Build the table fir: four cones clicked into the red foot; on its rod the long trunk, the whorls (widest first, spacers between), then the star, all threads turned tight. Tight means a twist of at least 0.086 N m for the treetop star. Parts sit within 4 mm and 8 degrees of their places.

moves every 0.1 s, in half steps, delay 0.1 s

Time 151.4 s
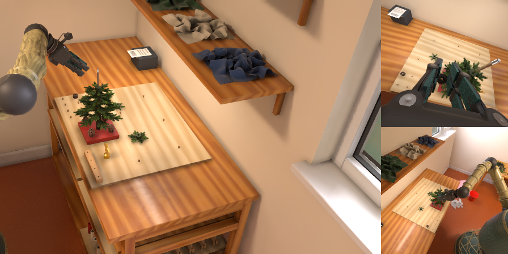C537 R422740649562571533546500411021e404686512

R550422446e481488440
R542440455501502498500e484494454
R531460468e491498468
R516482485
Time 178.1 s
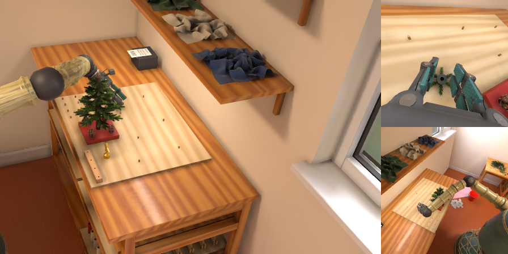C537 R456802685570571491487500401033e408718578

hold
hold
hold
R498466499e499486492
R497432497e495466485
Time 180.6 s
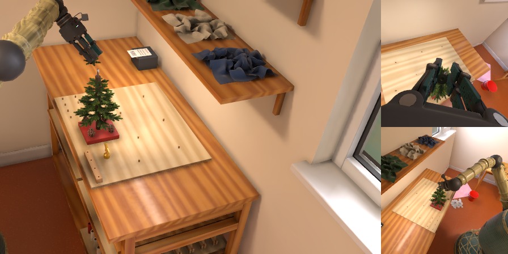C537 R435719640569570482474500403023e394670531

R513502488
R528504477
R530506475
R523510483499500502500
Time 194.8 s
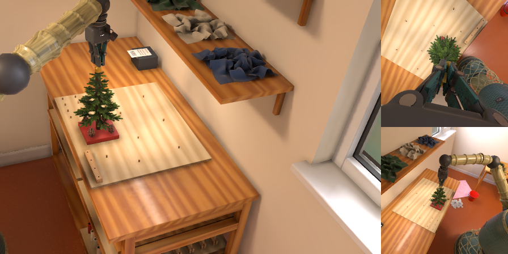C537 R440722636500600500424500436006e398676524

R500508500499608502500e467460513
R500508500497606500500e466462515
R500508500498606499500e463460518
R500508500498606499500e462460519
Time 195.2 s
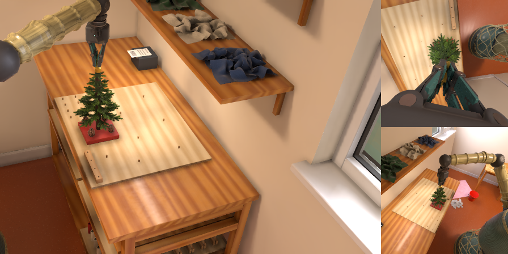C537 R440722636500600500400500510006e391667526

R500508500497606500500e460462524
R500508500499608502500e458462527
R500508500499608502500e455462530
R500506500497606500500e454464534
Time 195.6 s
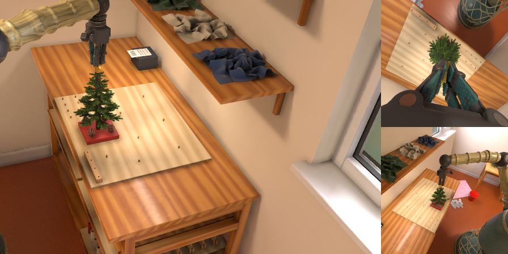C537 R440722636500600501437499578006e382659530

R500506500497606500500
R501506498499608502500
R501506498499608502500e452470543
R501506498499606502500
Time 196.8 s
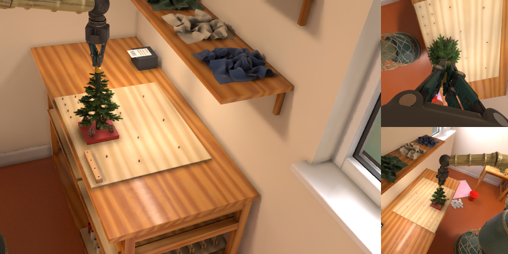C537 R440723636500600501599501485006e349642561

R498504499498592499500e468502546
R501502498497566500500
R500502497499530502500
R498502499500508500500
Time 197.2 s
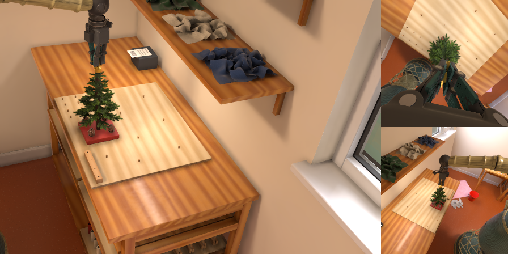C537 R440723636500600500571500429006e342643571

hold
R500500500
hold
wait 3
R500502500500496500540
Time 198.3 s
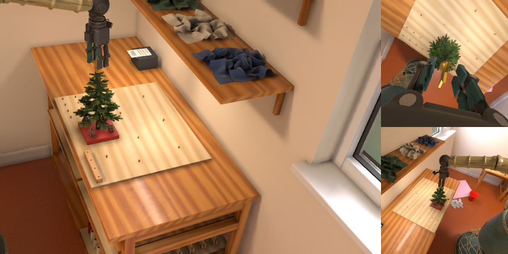C537 R440723636500600500576500435052e343642570

R500498500499404502500
R501500498500396500500e552504434
R500500500500394500500
R498500499500394500500
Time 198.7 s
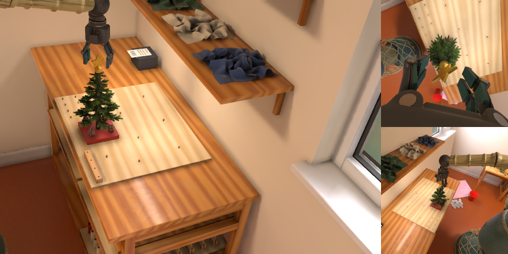C537 R440723636500600500600500495076e351643558

R500500500500396503500e556518440
R500502500500394503500
R502502501500394500500e555526447
R499500502500394500500
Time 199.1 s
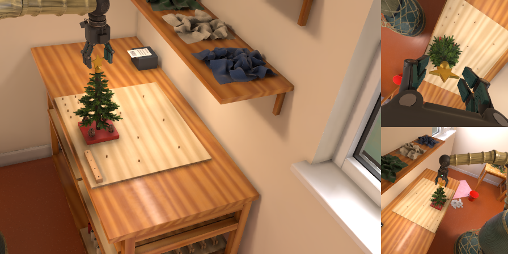C537 R440723636500600500573500569076e363646546

R497500500500396500500e552532456
R500502500500394500500
R500502500499394502500
R499500502500394503500e552538466
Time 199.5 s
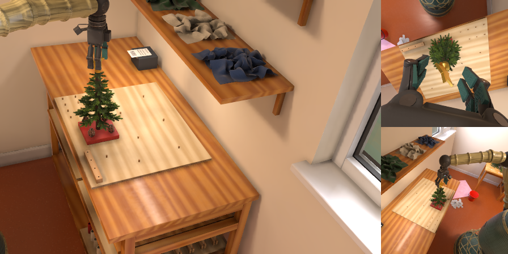C537 R440723636501600500501500600076e374653536

R499500502502394501500
R501502498500394500500e546540472
R500502500500394500500
R497500503500394500500e541542480
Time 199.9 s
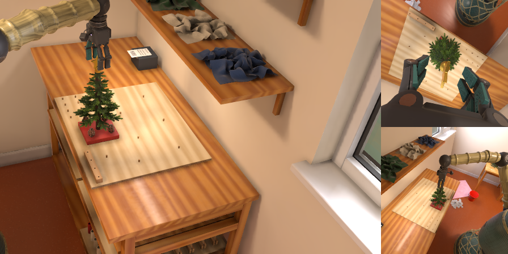C537 R440723635500600500428500570076e384661529

R499500502500396500500
R500502500499394502500e539542486
R500502500499394502500
R499502502502394501500e535542488
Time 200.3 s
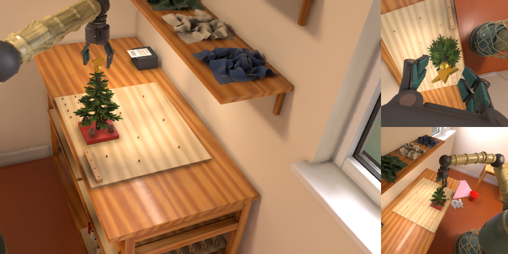C537 R440723636500600500400500497076e393670525

R499500502502396501500
R500500500500394500500e531540492
R500500500500394500500
R499502502500394500500e528540495
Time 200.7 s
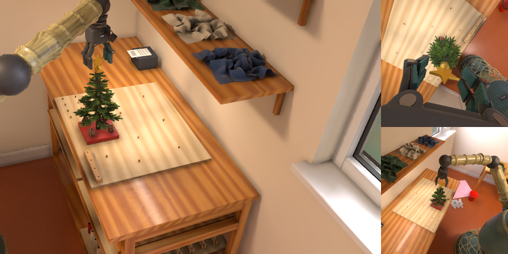C537 R440723636500600500433500426076e400678523

R499500502500394500500
R499502502500394500500e524538500
R499500502500394500500
R500500500500394500500e523536501
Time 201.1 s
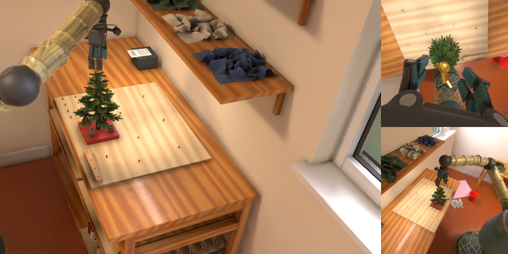C537 R440723636500600500507500400076e405686522

R500500500499402502500
R500502500499438502500
R499500502500478500500
hold
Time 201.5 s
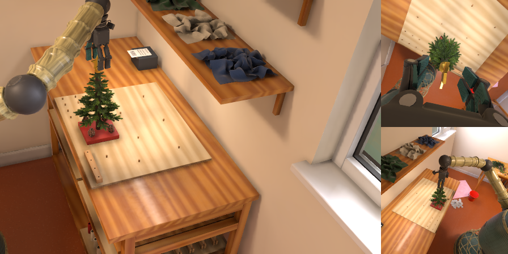C537 R440723636500600499567500426076e409692523

hold
hold
hold
R500500500
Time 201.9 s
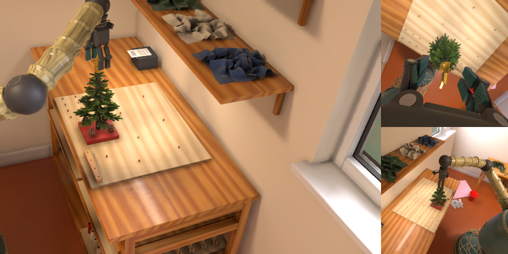C537 R440723636500600500568500427076e409692523

R500502500
hold
hold
hold
R497498497500500500460
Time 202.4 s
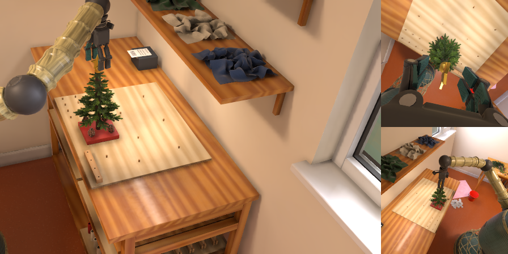C537 R440723636500600500568500427076e409692523

R498496496500500500460
R497496497500500500460
R498498499500500500460
R500500500500500500465
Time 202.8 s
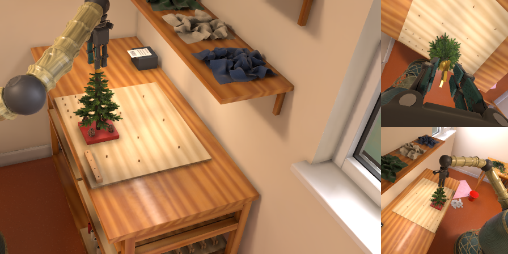C537 R440723635500600500568500427030e409692522

hold
hold
hold
R500500500500544500500e496494499
R500500500500588500500
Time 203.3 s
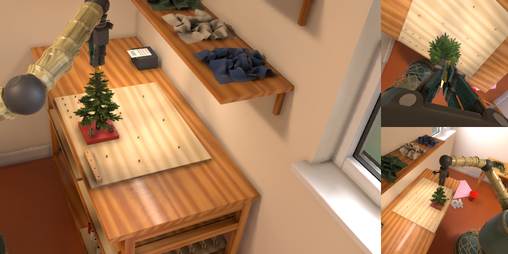C537 R440723635500600500568500427006e409692522

R500502500500604500500e482470500
R500502500500604500500
R501502498498604499500e480466501
R501504498498604499500
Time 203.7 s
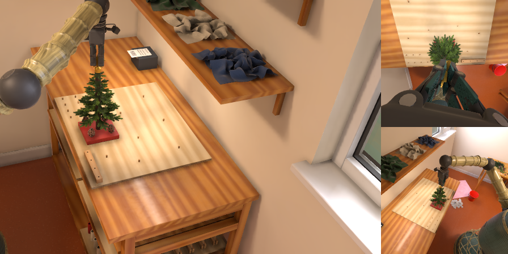C537 R440723635500600500504500400006e405686522

R501504498498604499500e476464503
R500504500498604499500
R500504500498604499500e472464507
R498504499497604500500
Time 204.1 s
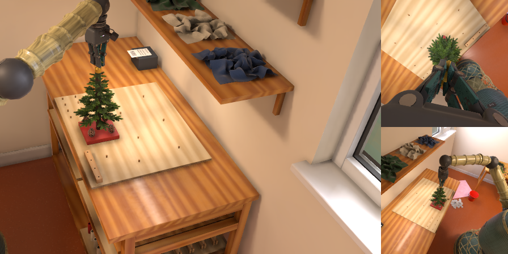C537 R440723635500600501432500426006e400678523

R500504497499604502500e469462508
R500504497500606500500
R500504497497604500500e467462513
R498504499497604500500
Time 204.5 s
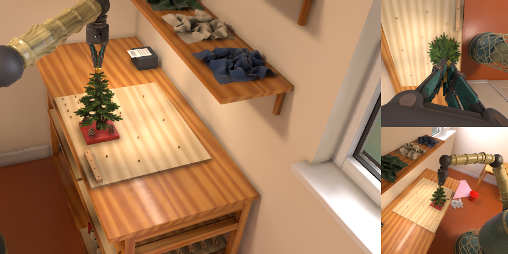C537 R440723636500600501400500495006e393670524

R498504499497604500500e464462519
R497504497499606502500
R497504497499604502500
R498504499496604502500e457464531
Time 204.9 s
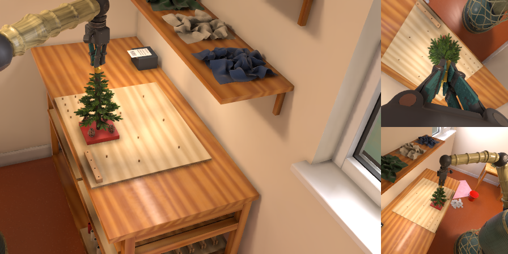C537 R440723635500600501426499568006e385661528

R498504499497604503500
R497504500499606502500e455466535
R496504502499606502500
R496502502499604502500
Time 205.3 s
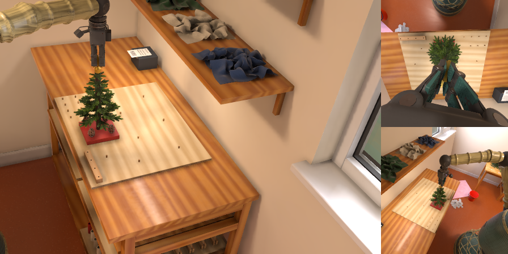C537 R440723635500600501495499600006e376653534

R496502502499604502500e450470544
R496502502499604502500
R496502502500604500500e451476550
R497502503500604500500
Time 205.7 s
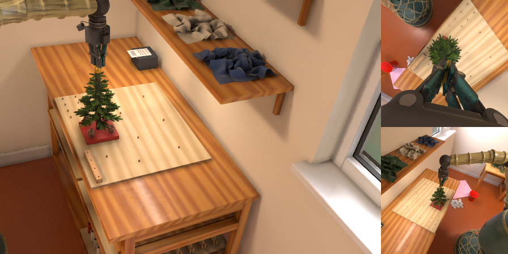C537 R440723635500600500567500574006e365647544

R496502505500604500500
R497502503500606500500e447486560
R497500503500604500500
R497500503500604500500e450494563
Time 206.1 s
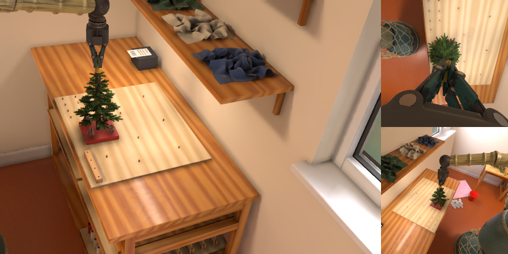C537 R440724635500600500600500505006e354643555

R497500503500604500500
R499500504498596499500
R500500503498560499500
R500500503500522500500
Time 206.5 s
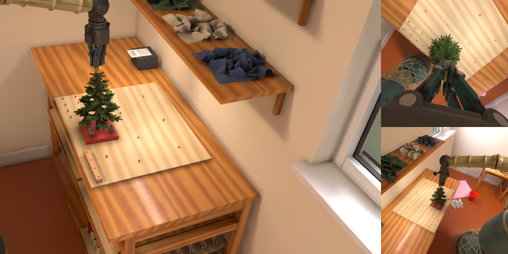C537 R440724635500600500576500435006e343642569

hold
hold
hold
R500500503500494500540e507500492
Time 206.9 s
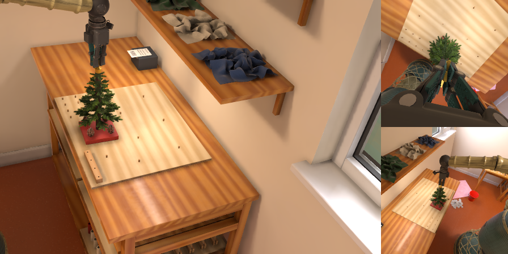C537 R440724635500600500569500427006e342643571

R502500501500486500540e509498487
R500500500500470500540
R499500502500452500540
R499500502500426500529e535500451
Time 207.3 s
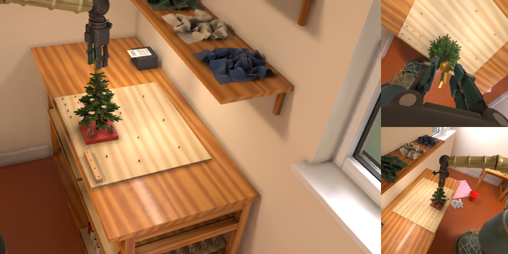C537 R440724635500600500577500436047e343642569

R501500498500404500500
R503502497500396500500e554506433
R500500500500394500500
R499500502500394500500
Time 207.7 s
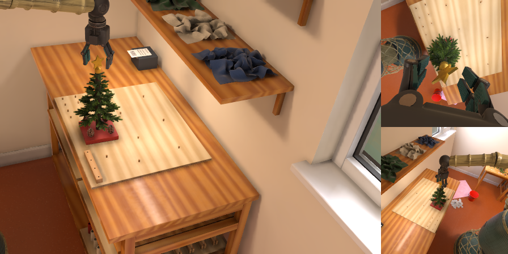C537 R440724635500600500600500497076e352643557

R499500502500396500500e556520443
R500500500500396503500
R501502498500394503500
R500502500500394500500e552528453
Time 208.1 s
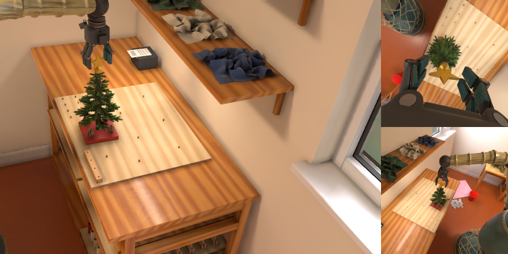C537 R440724636500600500572500570076e364647545

R497500500500394500500
R500500500500396500500e551534460
R500502500500394500500
R499502502500394500500e550538467
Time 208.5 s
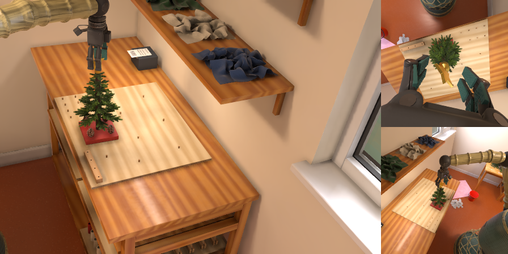C537 R440724635500600500499500600076e375653535

R499500502499394502500
R500500500499396502500
R499502502502394501500e544542475
R499502502502394501500
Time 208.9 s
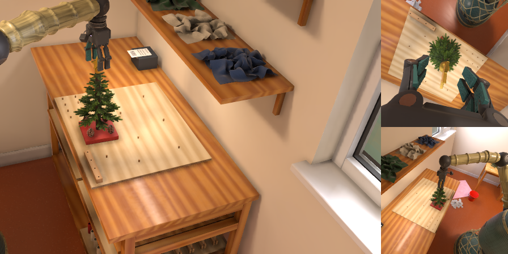C537 R440724635500600500427500569076e385661529

R501500498500394500500e540544482
R499500502500394500500
R499502502500394500500e537542488
R499502502500396500500
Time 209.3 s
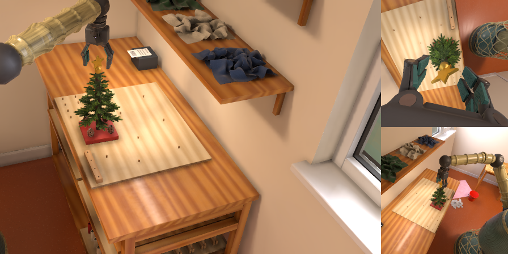C537 R440724635500600500400500495076e394670524

R500502500500394500500e532540494
R499500502500394500500
R499500502500396500500e528540495
R499500502499394502500
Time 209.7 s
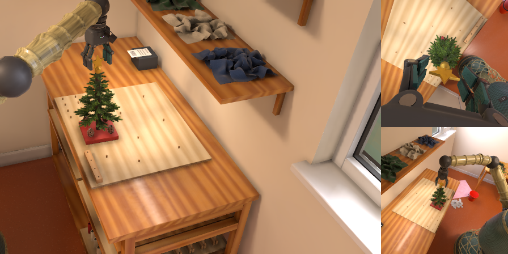C537 R440724635500600500434500425076e400679522

R500502500499394502500e527540500
R499500502500394500500
R499500502500394500500e521536500
R499500502502394501500
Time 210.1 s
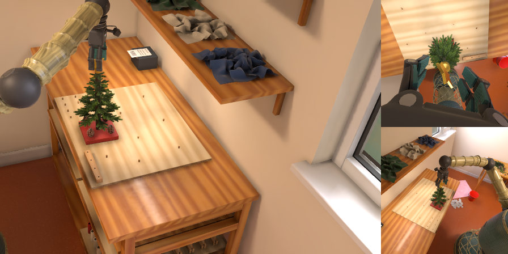C537 R440724635500600500509500400076e406687522

R500502500500402500500e518534500
R500502500500440500500
hold
R499498502500498500500
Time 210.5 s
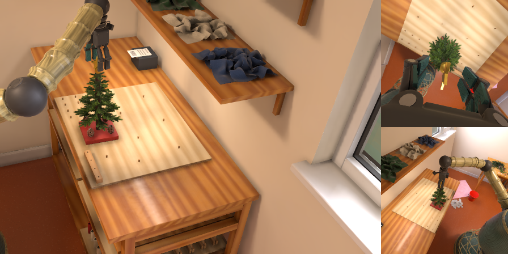C537 R440724635500600500568500427076e410694522

hold
R500500500500500500460
R498498496500500500460
R498498493500498500460
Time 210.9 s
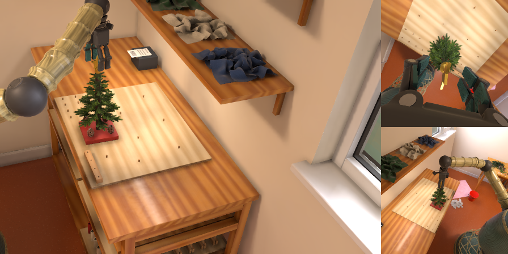C537 R440724635500600500569500428071e410694522

R498498496500498500460
R500500500500500500468
hold
hold
